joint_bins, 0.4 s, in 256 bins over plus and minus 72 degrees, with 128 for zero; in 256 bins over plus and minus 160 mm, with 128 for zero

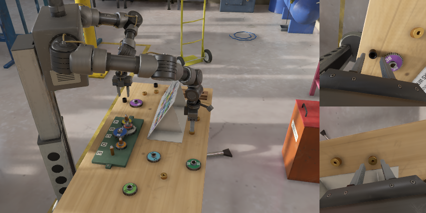R joints 82 11 -125 57 -55 12 -16, 611 -198 47, -1 0 -100, -36 -93 0, 45. L joints 77 23 -125 128 -63 -34 80, 303 197 52, 0 0 -100, 94 -33 0, 43. Torso joints 925. Base. Camera 204 -1325 988, 17 81 -56, 97 -22 -2

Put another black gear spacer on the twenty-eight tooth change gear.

127 127 127 126 129 128 127 103 127 128 128 127 129 128 127 100 128 128 128 128
